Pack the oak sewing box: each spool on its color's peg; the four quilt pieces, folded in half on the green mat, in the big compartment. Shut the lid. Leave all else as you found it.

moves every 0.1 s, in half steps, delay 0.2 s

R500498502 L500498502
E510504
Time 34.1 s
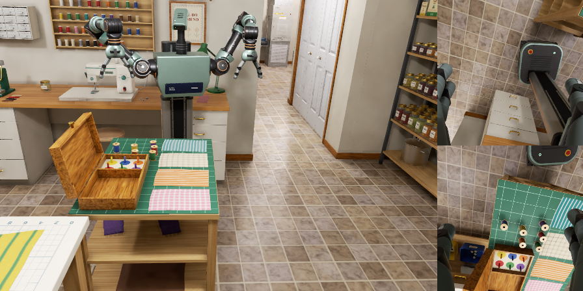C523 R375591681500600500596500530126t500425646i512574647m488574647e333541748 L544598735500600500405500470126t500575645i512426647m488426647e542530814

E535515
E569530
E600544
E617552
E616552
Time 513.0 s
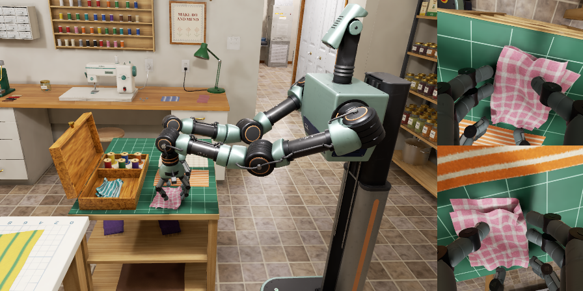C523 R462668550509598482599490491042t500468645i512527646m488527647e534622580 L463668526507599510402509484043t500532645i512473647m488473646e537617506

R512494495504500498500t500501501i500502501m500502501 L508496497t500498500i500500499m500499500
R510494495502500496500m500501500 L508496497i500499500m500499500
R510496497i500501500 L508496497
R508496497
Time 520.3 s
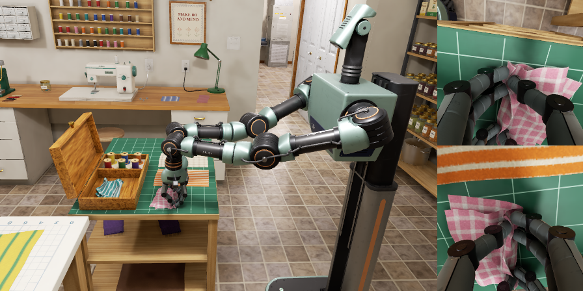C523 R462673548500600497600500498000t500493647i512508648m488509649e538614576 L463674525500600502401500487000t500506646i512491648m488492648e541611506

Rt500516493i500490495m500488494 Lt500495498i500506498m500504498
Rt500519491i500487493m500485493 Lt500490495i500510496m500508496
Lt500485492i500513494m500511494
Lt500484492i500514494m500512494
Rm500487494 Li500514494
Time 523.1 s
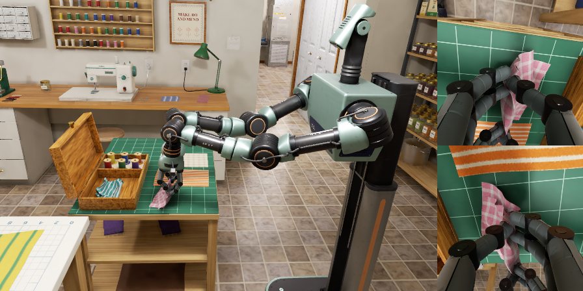C523 R457660548492599493600508500000t500495647i512507648m488507647e537613576 L458660524492600503401492486000t500504646i512493648m488494647e541611507

R496488502 L500490500
R500492500500500502500 L500494500500500502500
hold
hold
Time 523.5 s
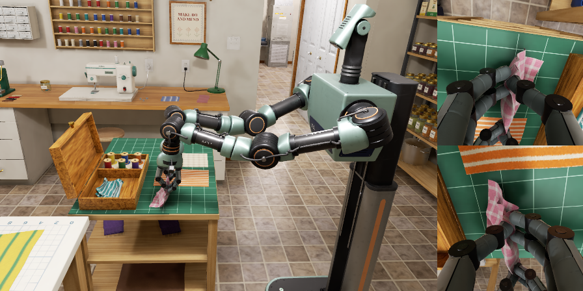C523 R456657547491599492600509500000t500495647i512507648m488507647e536611576 L457658524490599504401491486000t500504646i512493648m488494647e541610506

L504496500
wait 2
R504496502 L504496500
R504490500 L504490498
R504482500 L506482498
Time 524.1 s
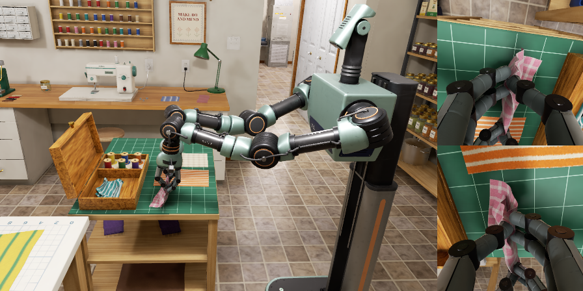C523 R456657547490599492600510500000t500495647i512507648m488507647e537611576 L457657524489599504401490486000t500504646i512493648m488494647e541610506

R504474500498500500500 L506474500502500500500
R504466502 L508466501502502498500
R504462502 L506460500
R506460500498500498500 L506458500502500498500
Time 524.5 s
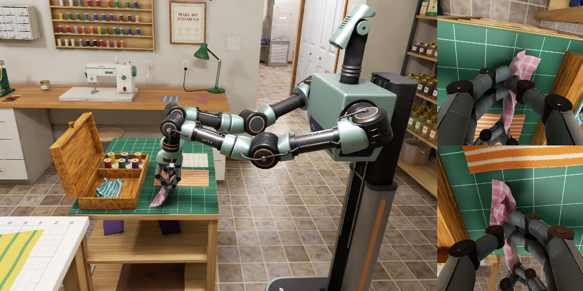C523 R456654547491599492600509499000t500495647i512507648m488507647e536611576 L457655524489599505401490486000t500504646i512493648m488494647e541610507

R506460500 L508460501
R506460502 L508460499
R506460502500500498500 L508460501500500498500
R508460501 L508460501502500498500
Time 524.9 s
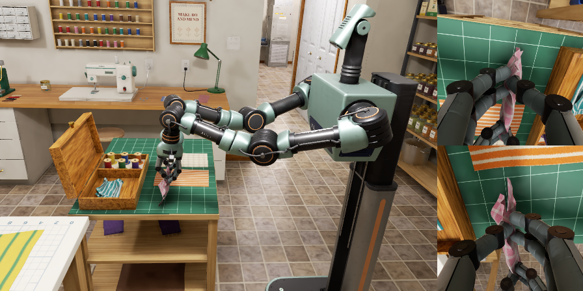C523 R456646547492599490600508499000t500495647i512507648m488507647e535608576 L458647524490599506401491487000t500504646i512493648m488494647e540607506

R508462501498500498500 L508462501
R508462501 L508460499
R508462503 L510458501500500498500
R508464503498500498500 L510464501502500498500
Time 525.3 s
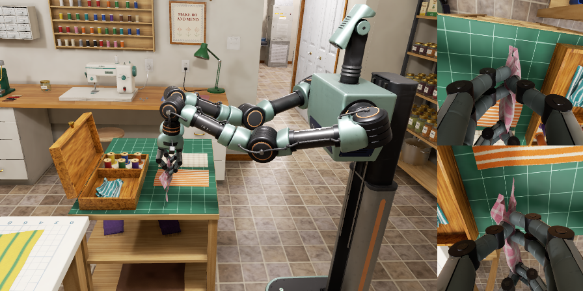C523 R457638547493599490600507499000t500495647i512507648m488507647e534604576 L458639524491599507401492486000t500504646i512493648m488494647e539604506

R508468501 L508468501
R506478500 L506476498
R506484500 L506482500
hold
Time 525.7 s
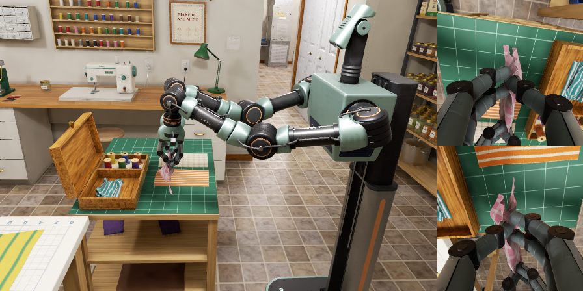C523 R458631548494599489600506499000t500495647i512507648m488507647e533601576 L460631524492599508401493486000t500504646i512493648m488494647e538602506

hold
hold
hold
B505499500
B515497500
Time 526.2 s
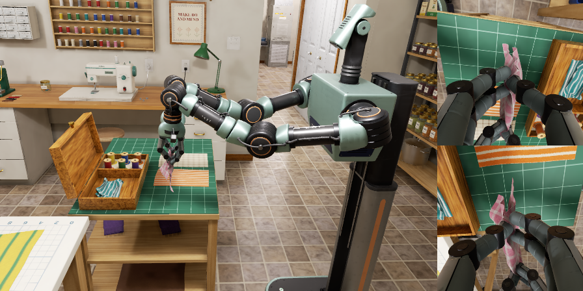C523 R458629548494599489600506499000t500495647i512507648m488507647e533601576 L460629525492599508401493486000t500504646i512493648m488494647e538601506

B528494499
B539492499
B546491499
B551490499
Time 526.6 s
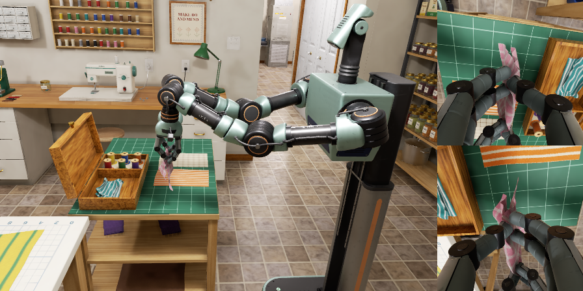C523 R454628548493599489600507499000t500495647i512507648m488507647e527600577 L456628525492599508401493487000t500504646i512493648m488494647e532600507

R504496500 B552489499
B550490500
B545491500
B537492499
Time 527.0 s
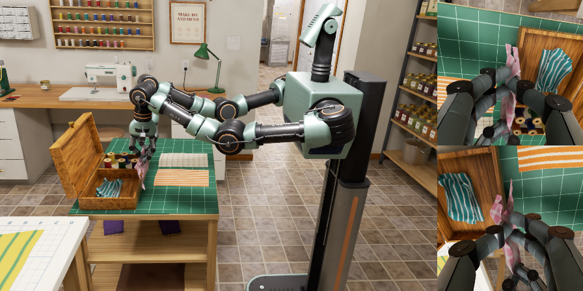C523 R430630552494599489600506499000t500495647i512507648m488507647e506600581 L432630529493599508401494487000t500504646i512493648m488494647e510601510

B529494499
B517497500
hold
L510494497
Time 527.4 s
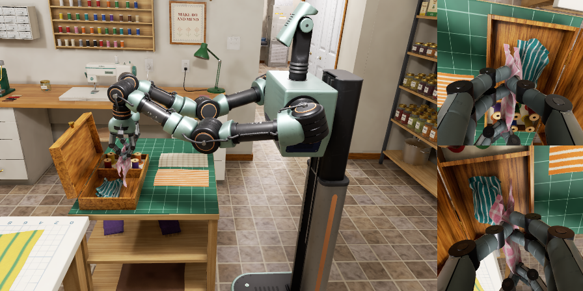C523 R413630555494599489600506499000t500495647i512507648m488507647e489601583 L415630532492599508401494487000t500504646i512493648m488494647e494601513

hold
hold
hold
hold
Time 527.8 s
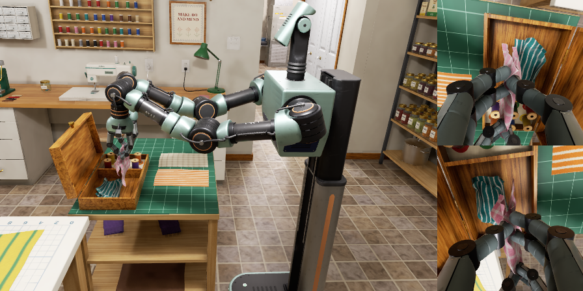C523 R413629555494599489600506499000t500495647i512507648m488507647e488601583 L415629532492599508401493487000t500504646i512493648m488494647e492601513

hold
hold
hold
hold
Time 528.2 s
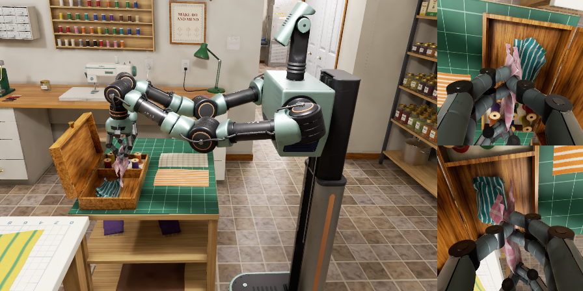C523 R412629555494599489600506499000t500495647i512507648m488507647e487600583 L414630532492599508401494487000t500504646i512493648m488494647e492601513

hold
hold
hold
hold
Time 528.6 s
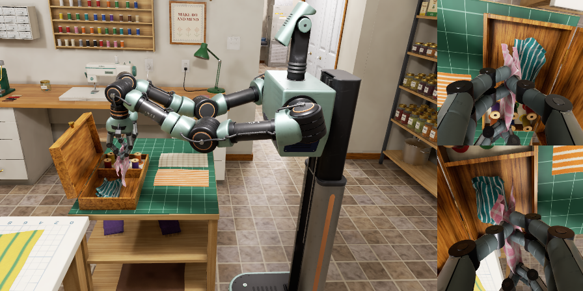C523 R413629555494599489600506499000t500495647i512507648m488507647e488601583 L415629532492599508401493487000t500504646i512493648m488494647e492601513

hold
hold
hold
R500500500500500502500 L500500500500500502500
R494500500500500504500 L494500498500500504500
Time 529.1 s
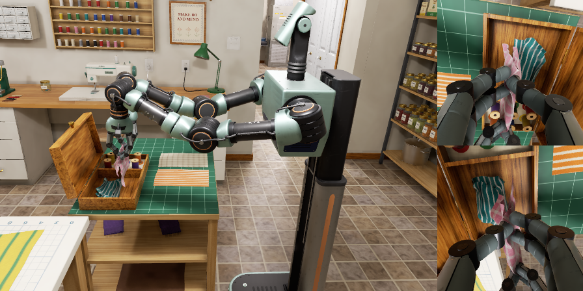C523 R413629555494599489600506499000t500495647i512507648m488507647e487601583 L414629532492599508401493487000t500504646i512493648m488494647e492601513

R486504499498500508500 L486502497502500508500
R478506499497500512500 L478506497501500512500
R472508498497500514500 L472510498501500514500
R468508498497500516500 L468510498501502516500
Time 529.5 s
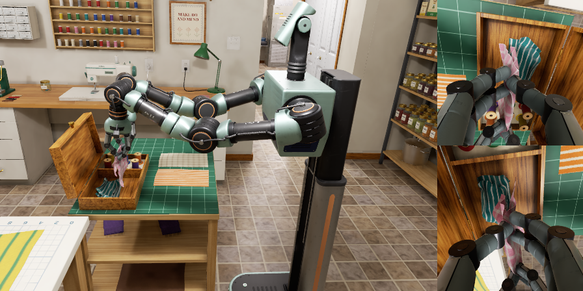C523 R410630555490599488600510499000t500495647i512507648m488507647e487600583 L412630531488599508401490487000t500504646i512493648m488494647e492601512

R466510498497500518500 L466510496501502516500
R468510498497498518500 L468510496503500516500
R468510498497498516500 L468508496503500518500
R466510496497500516500 L466510496501500518500
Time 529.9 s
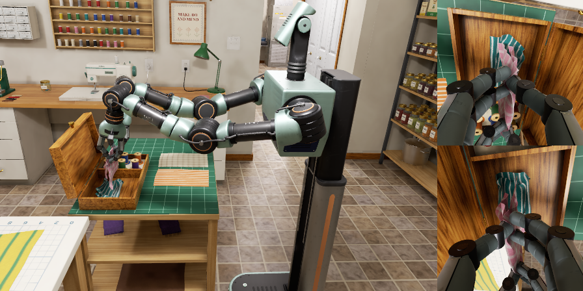C523 R402632554479597486598521498000t500495647i512507648m488507647e487601584 L404633531478597509403479488000t500504646i512493648m488494647e492601512

R466510496495500518500 L466510496501500518500
R466510498495500518500 L466510496501502518500
R470510498497500516500 L472510496501502516500
R476506499497500514500 L476508499501500512500
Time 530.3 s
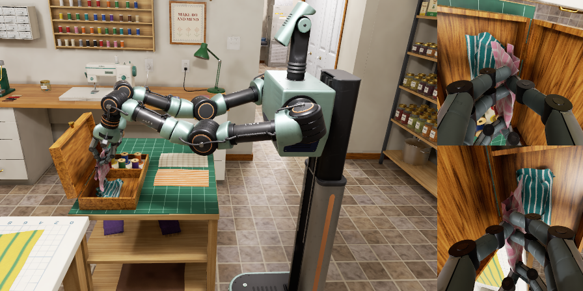C523 R394635553468593483595532498000t500495647i512507648m488507647e487601585 L396635530466593511406467487000t500504646i512493648m488494647e492602511

R484502499497500510500 L484504499502500508500
R492502500500500508500 L490500499502500506500
R498500500500500504500 L498498498502500504500
L504498498
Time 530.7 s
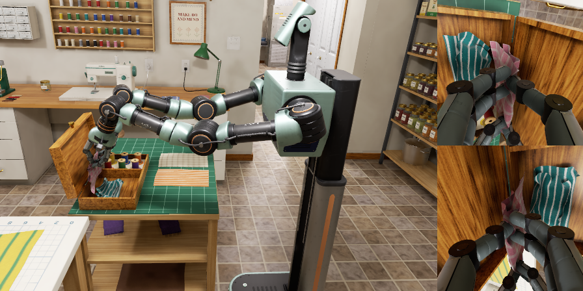C523 R388637553460590481592540498000t500495647i512507648m488507647e487601586 L390637530459590512409460488000t500504646i512493648m488494647e492602510

R506500502 L506502498
R508504502500500498500 L508506500
R512512501500500496500 L510510501498500498500
R514516501502500494500 L514516503498500494500
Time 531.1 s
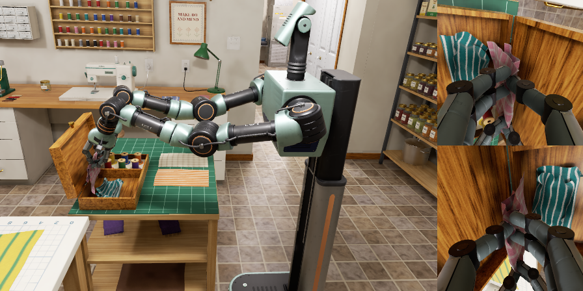C523 R388637553459589481591541498000t500495647i512507648m488507647e487602585 L390637529458590512410459487000t500504646i512493648m488494647e492603509

R518522501502500494500 L518522503498500492500
R518524503502500494500 L520524501498500492500
R520528503502500494500 L520526501498498494500
R522526501502502492500 L520526501500498494500
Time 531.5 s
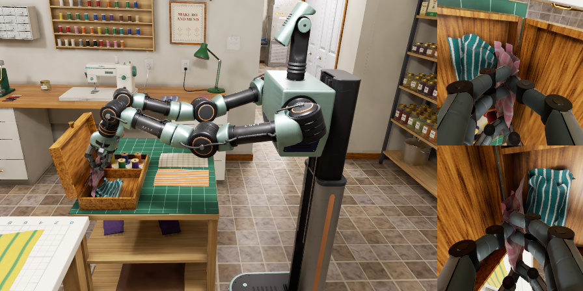C523 R390642553463591482593537498000t500495647i512507648m488507647e487603585 L392641530462592511408463488000t500504646i512493648m488494647e492604510

R524526501502502492500 L522526501498500492500
R522522501502500492500 L522524499499500490500
R522522501503500490500 L524522501499500490500
R524522501503500490500 L524522501499498490500
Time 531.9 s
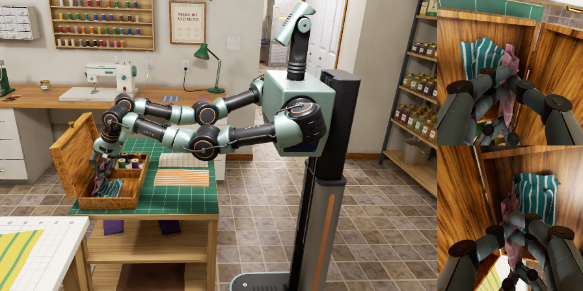C523 R394648553468594485595532498000t500495647i512507648m488507647e489606585 L396647530467594510406468487000t500504646i512493648m488494647e493607510

R526522502503500490500 L526522504496498492500
R526522502502500492500 L526522502496500492500
R526520502502502492500 L526520502499500490500
R526522502505502490500 L526522502499500490500
